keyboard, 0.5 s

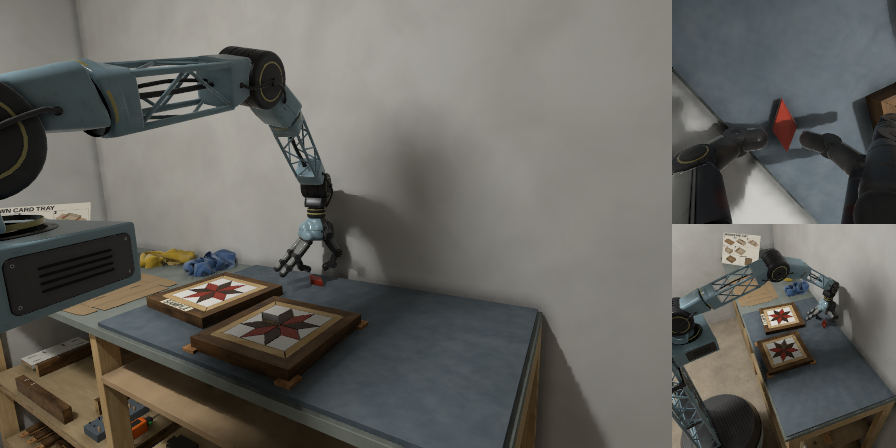R -78 362 1200, -4 100 -2, -92 -5 -39, 38, tips 0 -32 158, 30 122 159, 0 29 161, -30 125 157. Base. Camera 420, -1 17 98, 100 4 0

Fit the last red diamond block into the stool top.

> a5 f14 w4 e12
